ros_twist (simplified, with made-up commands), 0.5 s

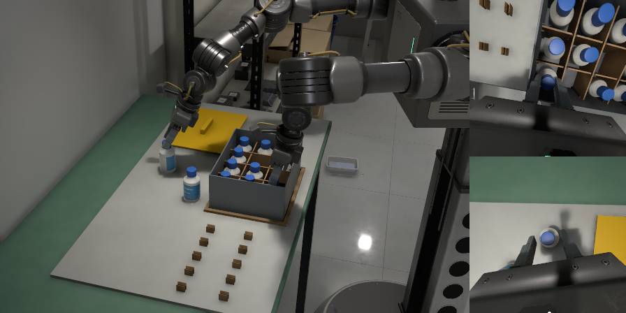R 744 -78 951, 45 -2 -89, -4 -100 0, 48. L 456 136 957, 21 -6 -98, -30 -96 0, 26. Base. Camera 620 1438 1824, -4 -85 -52, -100 3 2

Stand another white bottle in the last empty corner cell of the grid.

right_twist: {linear: {x: 0.001, y: 0.000, z: -0.009}, angular: {x: 0.00, y: 0.00, z: 0.00}}
right_gripper: {position: 0.017}
left_twist: {linear: {x: -0.001, y: -0.002, z: -0.017}, angular: {x: 0.00, y: 0.00, z: 0.00}}
left_gripper: {position: 0.041}
cmd_vel: {linear: {x: 0.000, y: 0.000}, angular: {z: 0.000}}
